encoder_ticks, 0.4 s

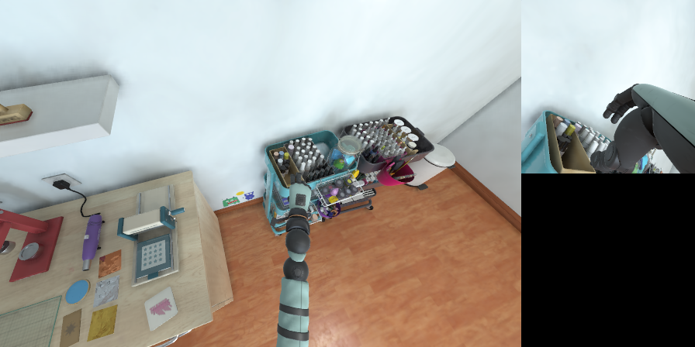R joints 26 2 100 0 -17 0, 555 -248 889, 68 -32 -66, 60 -28 75, 55, tips 15 10 124, 23 79 125, 5 80 125, -11 41 65, -27 38 59. Torso joints 236. Base. Head -17 57. Camera 267 -20 1508, 52 -16 -84, -30 -96 0
2340,2075,3187,2045,1857,2049,55,15,10,124,23,79,125,5,80,125,-11,41,65,-27,38,59,236,0,0,2048,1853,2701

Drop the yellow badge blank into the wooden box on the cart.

2321,1926,3323,2051,1940,2047,52,15,13,124,23,80,125,5,81,125,-11,40,66,-27,38,59,236,0,0,2048,1853,2701
